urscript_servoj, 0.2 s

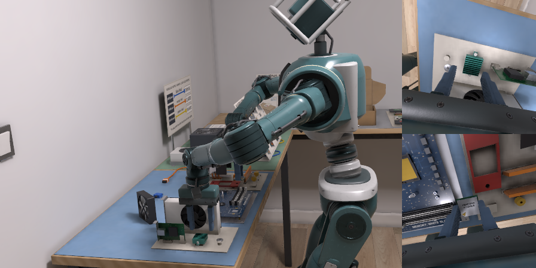R joints 77 46 -103 122 -110 76 -100, 342 -158 62, -1 -1 -100, -1 -100 1, 35. L joints 71 67 -96 116 -108 72 -38, 369 290 54, 0 -1 -100, 100 -1 0, 48. Torso joints 459. Base. Camera -23 1584 638, 27 -94 -22, -96 -26 -8
servoj([1.3358, 0.8023, -1.8025, 2.1274, -1.9259, 1.3327, -1.7472]) # right
rq_move(174) # right
servoj([1.2309, 1.1659, -1.6732, 2.0306, -1.8802, 1.2575, -0.6640]) # left
rq_move(144) # left
set_torso([0.459])
set_base([0.000, 0.000, 0.0000])

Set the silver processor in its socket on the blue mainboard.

servoj([1.3513, 0.6518, -1.7573, 1.9885, -1.8645, 1.3588, -1.7506]) # right
rq_move(187) # right
set_base([0.000, 0.000, -0.0001])
